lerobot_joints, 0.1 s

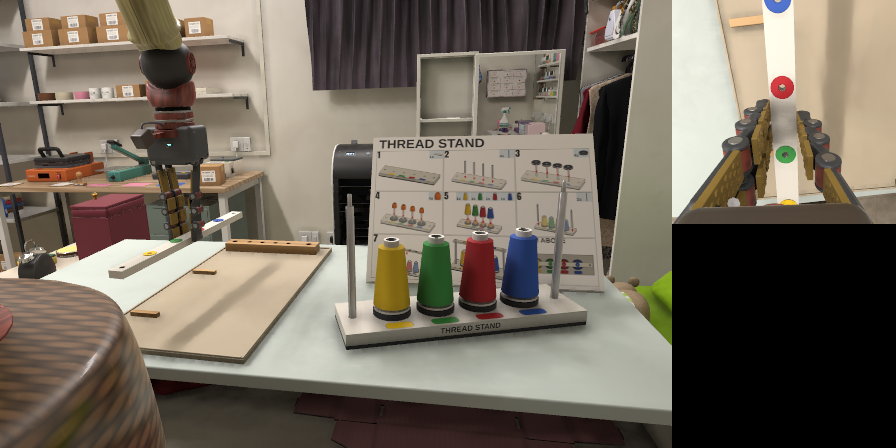R joints -6 15 37 90 0 38 12, 582 56 932, 0 0 -100, -12 -99 0, 23. Torso joints 260. Base. Camera -169 -351 1142, 95 18 -25, 17 -98 -3
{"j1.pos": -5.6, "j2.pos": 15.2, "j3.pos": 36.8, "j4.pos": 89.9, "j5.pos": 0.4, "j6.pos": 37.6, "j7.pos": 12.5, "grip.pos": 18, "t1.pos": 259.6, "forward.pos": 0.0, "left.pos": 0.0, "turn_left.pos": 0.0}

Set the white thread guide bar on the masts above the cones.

{"j1.pos": -0.5, "j2.pos": 13.0, "j3.pos": 35.8, "j4.pos": 91.0, "j5.pos": 0.3, "j6.pos": 40.2, "j7.pos": 14.0, "grip.pos": 10, "t1.pos": 259.5, "forward.pos": 0.0, "left.pos": 0.0, "turn_left.pos": 0.0}
